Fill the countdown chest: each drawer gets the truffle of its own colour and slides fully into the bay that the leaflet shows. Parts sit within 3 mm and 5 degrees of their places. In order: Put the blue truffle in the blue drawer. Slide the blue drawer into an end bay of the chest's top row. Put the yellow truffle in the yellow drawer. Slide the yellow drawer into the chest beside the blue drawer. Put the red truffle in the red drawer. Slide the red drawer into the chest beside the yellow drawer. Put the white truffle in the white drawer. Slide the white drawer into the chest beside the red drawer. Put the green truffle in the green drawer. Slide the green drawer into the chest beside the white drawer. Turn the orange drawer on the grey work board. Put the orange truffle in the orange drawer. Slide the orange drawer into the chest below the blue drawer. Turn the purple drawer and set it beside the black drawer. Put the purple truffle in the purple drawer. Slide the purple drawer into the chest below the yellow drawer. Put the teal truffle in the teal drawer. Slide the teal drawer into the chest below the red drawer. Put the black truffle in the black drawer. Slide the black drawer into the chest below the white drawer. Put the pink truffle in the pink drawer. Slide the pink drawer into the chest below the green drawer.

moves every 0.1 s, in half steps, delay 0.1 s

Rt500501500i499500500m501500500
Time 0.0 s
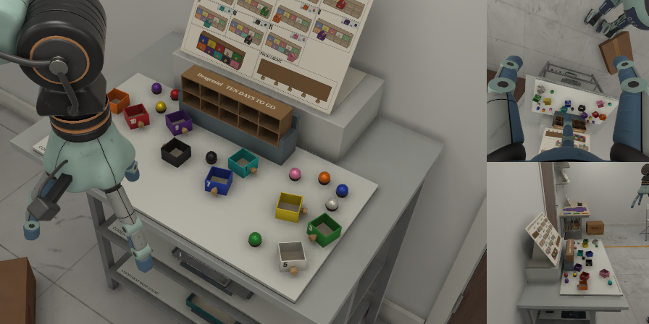C544 R462637361499600500431499573142t500418647i571541647m429541647e378557349

R502508508t500512500i490494500m510494500
R503520522
R504538544t500510499i491495499m509495499
R507556566500500498500t500507499i491495499m509495499
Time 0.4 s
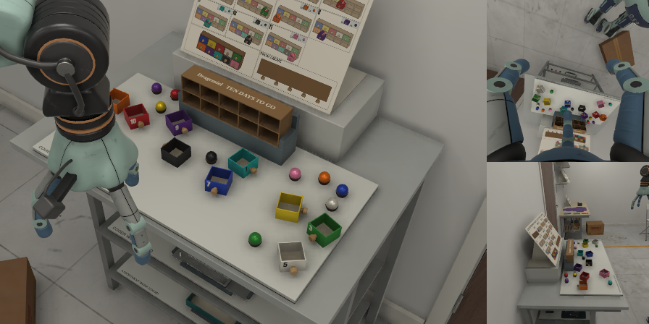C544 R462639363499600500431499572128t500428647i562536647m438536647e379558349

R507556568t500506500i490495500m510495500
R504542550t500505500i490494500m510494500
R501524526t500506500i489494500m511494500
Rt500507500i490494500m510494500
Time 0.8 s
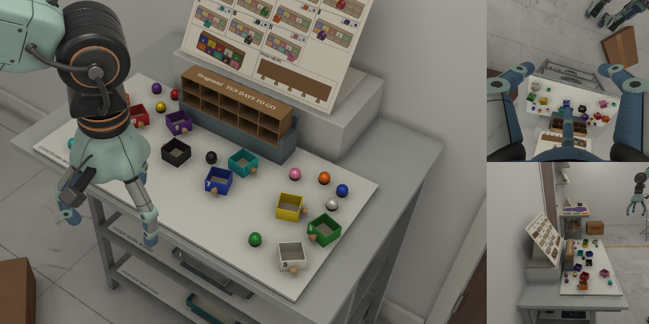C544 R463649376500600499431500572106t500436647i551530647m449530647e385559352

R500500502t500508500i490494500m510494500
Rt500509500i490494500m510494500
Rt500509500i490494500m510494500
Rt500509500i490494500m510494500 B503499500
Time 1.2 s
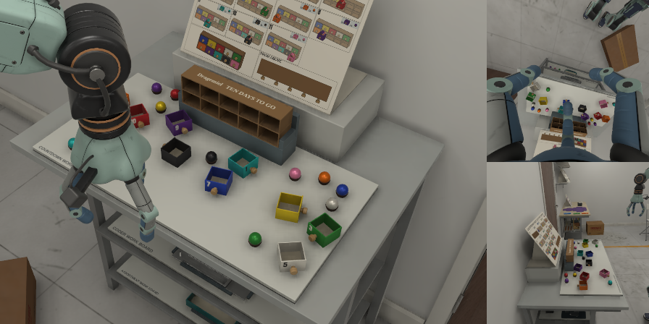C544 R464651377500600500431500573077t500447646i538522647m462522647e385559353

Rt500511500i490494500m510494500 B513495500
Rt500512500i490494500m510494500 B527490500
Rt500512500i490494500m510494500 B540486500
Rt500512500i495497500m505497500 B549483500
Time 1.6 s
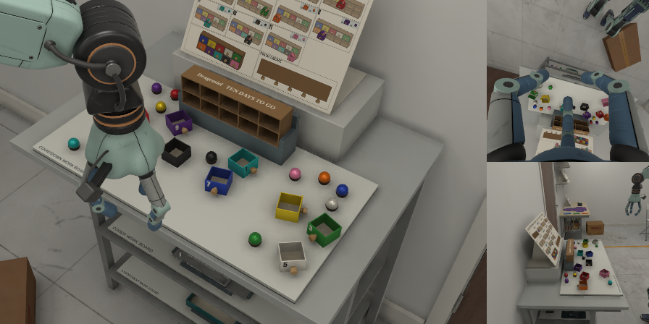C544 R468650379501600500431500573054t500459647i528516647m473516647e390559355

Rt500512500i496498500m504498500 B554481500
Rt500502500i496498499m504498499 B553481500
Rt500509497i485491494m515491494 B550482500
Rt500503499i497498499m503498499 B542485500
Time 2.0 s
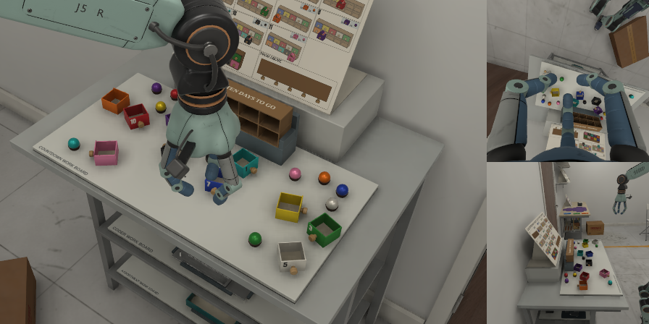C544 R494651390500600500431500573034t500471647i520512646m480512646e412559365

Rt500512497i490494495m510494495 B531489500
R494498498t500500502i507504503m493504503 B517493500
Ri507504503m493504503
Rt500496502 B500501501
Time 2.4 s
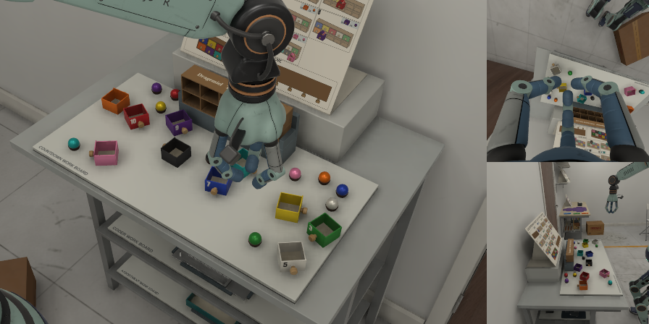C544 R506651396499600500431500573021t500479646i515508644m485508644e427559371

hold
B503501502
B505501502
B506501503
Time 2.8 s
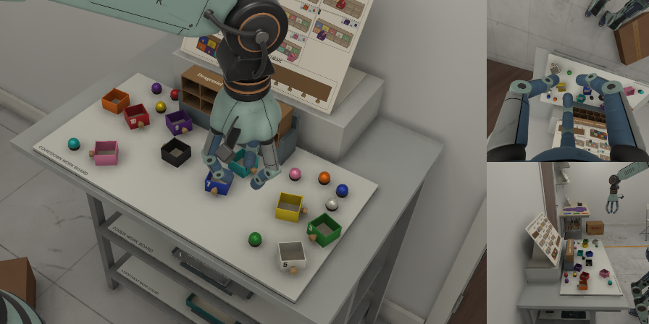C544 R505651396500600500431500572031t500476647i520512647m480512647e426559371

B506502503
B507502504
B508502505
B508502505
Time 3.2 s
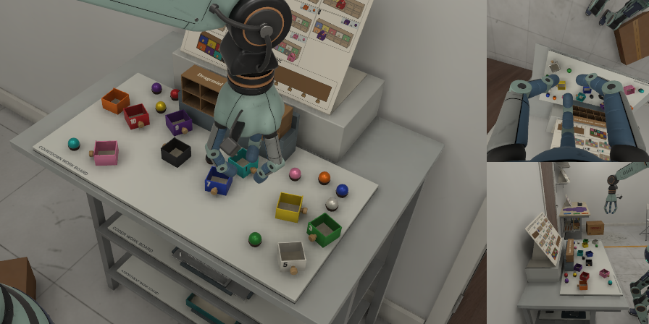C544 R506651400500600500430500571031t500476647i520512647m480512647e428559374

B509502505
B509503505
B510503506
B510503506
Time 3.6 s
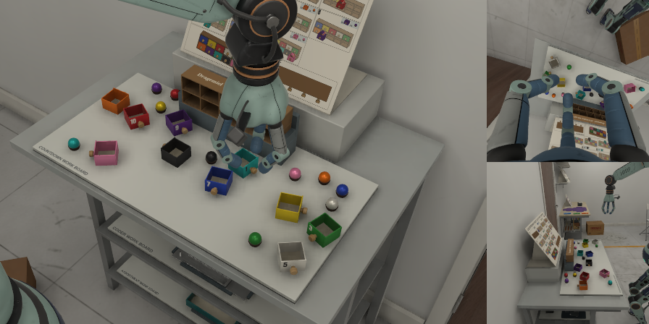C544 R508651405500600500429500570031t500476647i520512647m480512647e430559377

B510503506
B510503506
B510503506
B510503506
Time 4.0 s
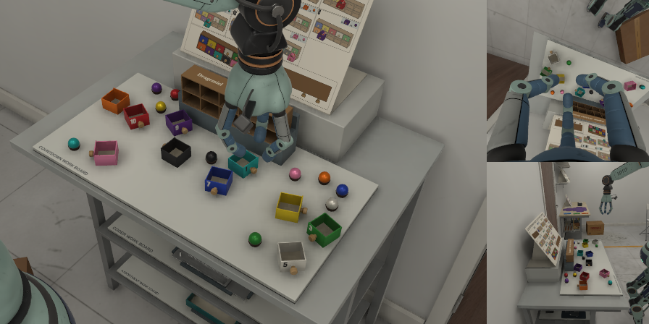C544 R509651411500600500428500569031t500476647i520512647m480512647e432559382

B509503505
B509502505
B509502505
B509502505
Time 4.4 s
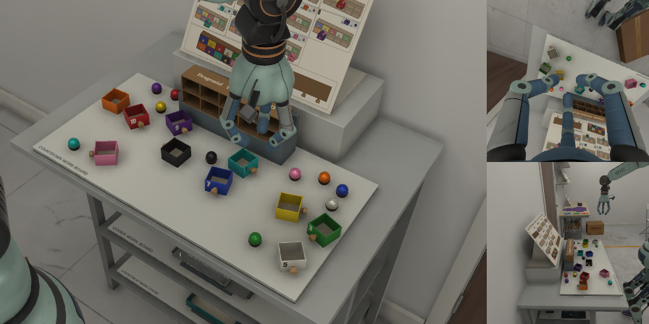C544 R510651416500600500426500568031t500476647i520512647m480512647e434559386

B508502505
B507502504
B506502503
B505502503
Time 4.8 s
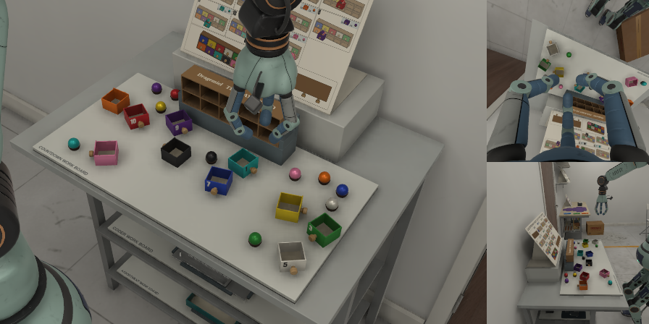C544 R512651420500600500426500567031t500476647i520512647m480512647e435559390

B504502503
B503501502
B502500501
hold
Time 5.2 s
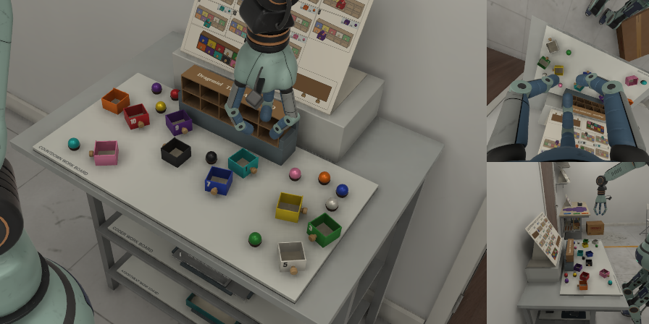C544 R512651423500600500425500566031t500476647i520512647m480512647e436559392

hold
hold
hold
hold
hold
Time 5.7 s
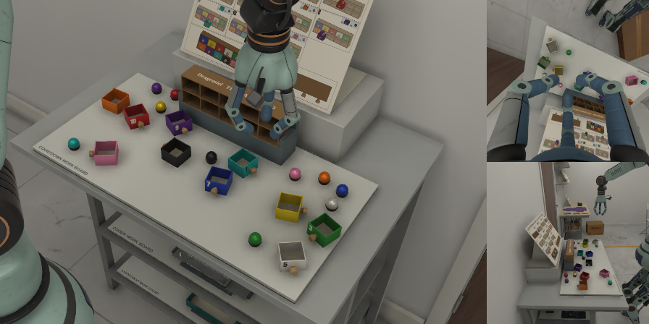C544 R512651423500600500425500566031t500476647i520512647m480512647e436559392

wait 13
B508500506
B520499514
B528499520
B526500518
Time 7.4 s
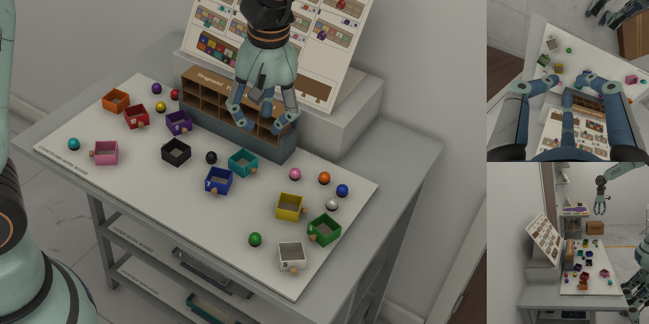C544 R512650425500600500424500565031t500476647i520512647m480512647e438559395

B514500509
hold
hold
hold
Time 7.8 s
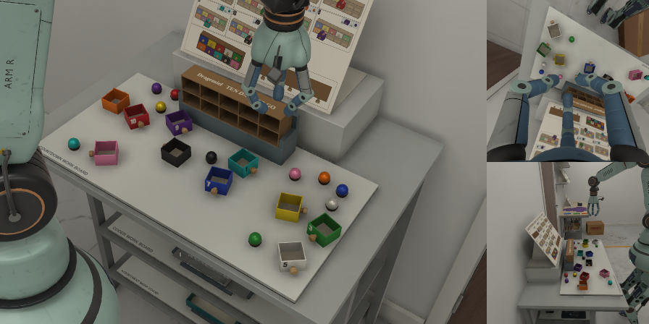C544 R517651436500600499422500562031t500476647i520512647m480512647e443559401

hold
hold
hold
hold
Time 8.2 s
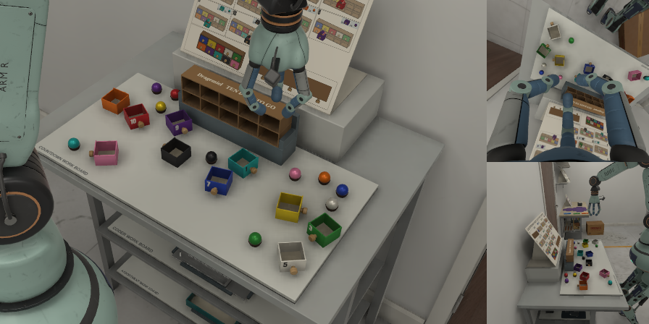C544 R517651436500600500422500562031t500476647i520512647m480512647e442559400

R500502500
R500512500e500510500
R500522498e498524500
R498530498e498538500
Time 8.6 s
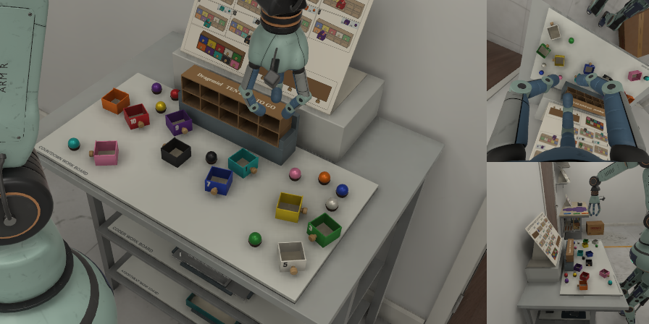C544 R517652435500600500422500562031t500476647i520512647m480512647e443560400

R498536498500500500500e498544500
R498544500e500546502
R500548502e500546502
R502546502e500546502
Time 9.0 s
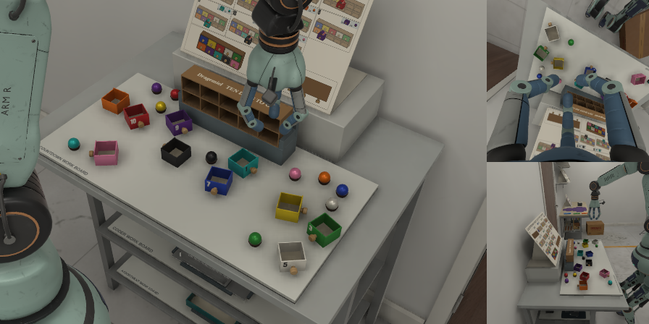C544 R516659435500600499422500562031t500476647i520512647m480512647e442569401

R502540500e500544500
R500538500e498542500
R500538500e498540500
R500542500e500540502
